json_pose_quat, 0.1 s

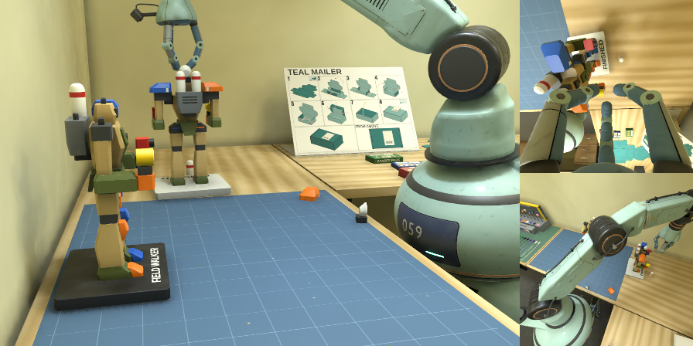R 317 -532 1069, -4 5 -100, -76 -65 0, 24, tips 0 -20 147, 18 10 147, -17 11 147. Base. Camera 719 646 1099, -45 -86 -23, -89 46 0
{"arm": {"position": [0.317, -0.532, 1.069], "rotation": [0.013, -0.907, 0.419, 0.030], "gripper": 0.024, "thumb": [0.000, -0.020, 0.147], "index": [0.018, 0.010, 0.147], "middle": [-0.017, 0.011, 0.147]}, "base": [0.000, 0.000, 0.000]}

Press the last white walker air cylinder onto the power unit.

{"arm": {"position": [0.302, -0.557, 1.016], "rotation": [0.006, -0.888, 0.459, 0.030], "gripper": 0.025, "middle": [-0.018, 0.011, 0.147]}}
